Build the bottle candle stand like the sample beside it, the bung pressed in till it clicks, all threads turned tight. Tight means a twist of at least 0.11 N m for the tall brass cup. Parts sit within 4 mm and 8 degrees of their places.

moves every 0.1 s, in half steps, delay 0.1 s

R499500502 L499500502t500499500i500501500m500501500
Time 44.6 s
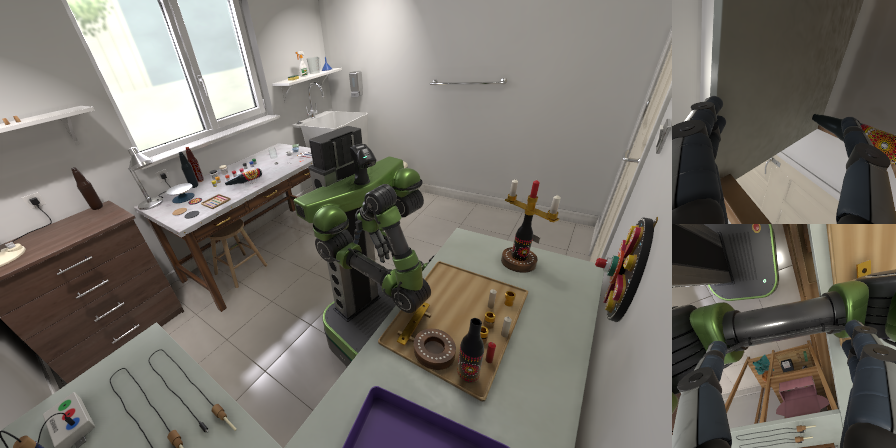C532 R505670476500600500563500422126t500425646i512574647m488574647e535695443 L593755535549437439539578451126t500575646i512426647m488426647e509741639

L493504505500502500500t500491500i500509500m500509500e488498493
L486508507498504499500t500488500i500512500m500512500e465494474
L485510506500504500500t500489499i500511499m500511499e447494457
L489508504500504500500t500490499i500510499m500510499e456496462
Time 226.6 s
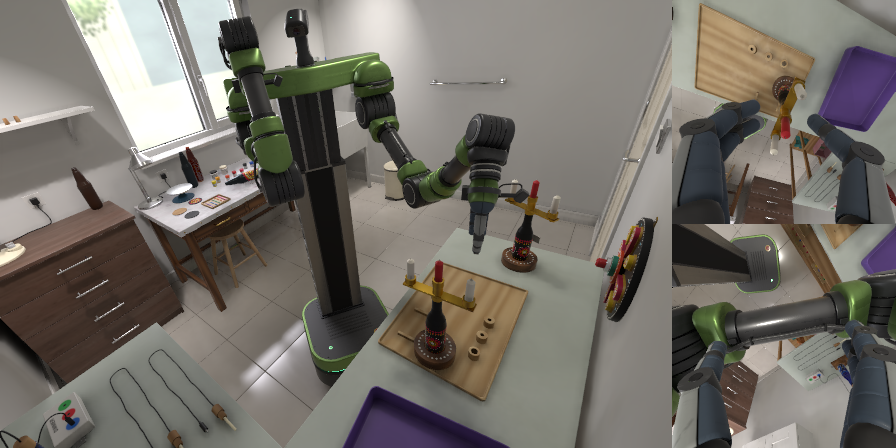C532 R437553476500600500529500404126t500425646i512574647m488574647e452578434 L566614401500600501463501407052t500535646i512466646m488466646e551617477

done
